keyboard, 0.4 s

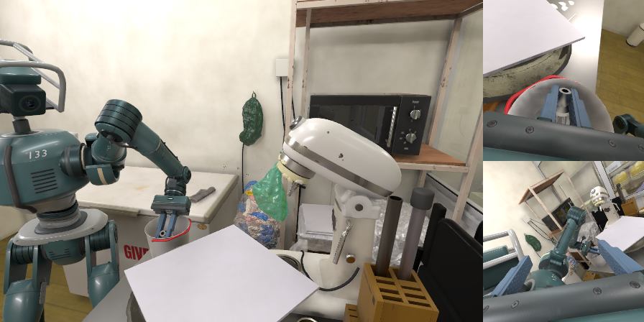R -675 23 456, 88 7 47, 41 39 -83, 110. L -233 419 620, -9 62 -78, -99 0 12, 18. Camera 523, 0 29 96, 100 1 0

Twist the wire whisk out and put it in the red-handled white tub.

L> z10
